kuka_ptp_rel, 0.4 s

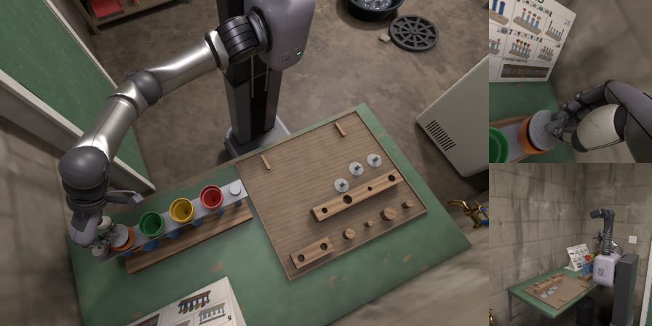R joints 150 92 62 72 -124 -89 33, 374 -647 311, 1 1 -100, 48 -88 -1, 3, tips 12 31 104, 21 47 105, 5 45 105, -9 37 47. Torso joints 814. Base. Camera 574 -400 869, -33 15 -93, 49 87 -3

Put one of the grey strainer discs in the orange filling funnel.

PTP_REL {A1 -0.48, A2 0.57, A3 -0.44, A4 -0.01, A5 -0.42, A6 0.93, A7 0.78}
GRIP(0.0)
